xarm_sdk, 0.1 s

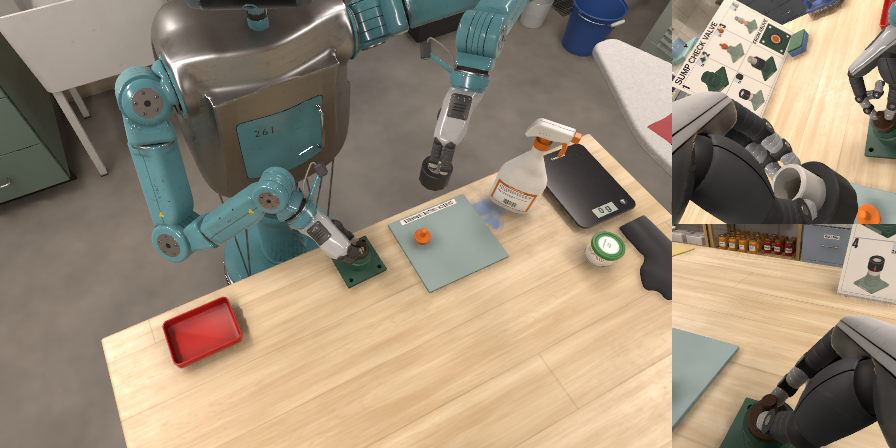R 430 31 83, 2 60 -80, 100 -4 0, 1, tips 15 34 124, 16 56 125, 6 43 71. L 423 200 270, 0 1 -100, -73 69 0, 26, tips 15 -23 124, 22 -65 125, 4 -65 126. Base. Camera 834 -241 963, -46 25 -85, 47 88 1
right.set_servo_cartesian([430.1, 31.2, 83.2, -179.8, -37.3, 87.4])
right.set_gripper_position(8)
right.move_thumb(15.2, 34.0, 124.4)
right.move_index(16.0, 56.2, 125.2)
right.move_middle(6.0, 43.5, 71.3)
left.set_servo_cartesian([422.9, 200.3, 270.5, 179.8, 0.2, -133.4])
left.set_gripper_position(234)
left.move_thumb(15.0, -23.3, 124.2)
left.move_index(21.5, -64.8, 125.5)
left.move_middle(3.5, -64.8, 125.5)
base.move(0.0, 0.0, 0.0)

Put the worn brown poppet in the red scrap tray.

right.set_servo_cartesian([430.3, 29.9, 99.6, -179.8, -37.3, 87.4])
right.set_gripper_position(2)
right.move_thumb(16.3, 47.7, 120.4)
right.move_index(18.4, 43.2, 121.2)
right.move_middle(6.0, 43.4, 69.0)
left.set_servo_cartesian([422.7, 200.0, 270.7, 179.8, 0.2, -133.4])
left.set_gripper_position(105)
left.move_thumb(18.0, -49.2, 116.7)
left.move_index(20.3, -46.9, 119.4)
left.move_middle(4.1, -55.8, 122.3)
base.move(0.0, 0.1, 0.0)
